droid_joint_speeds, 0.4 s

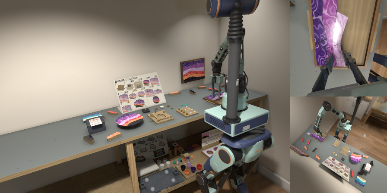R joints 49 39 23 102 -21 44 58, 457 -262 46, 0 0 -100, -96 -29 0, 38. Torso joints 363. Base. Camera -759 875 648, 88 -35 -33, -40 -91 -11

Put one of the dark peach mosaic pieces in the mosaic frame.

[-0.01, -0.09, 0.04, 0.01, 0.04, 0.07, -0.03, 0.72, 0.000, 0.000, 0.000, 0.000]
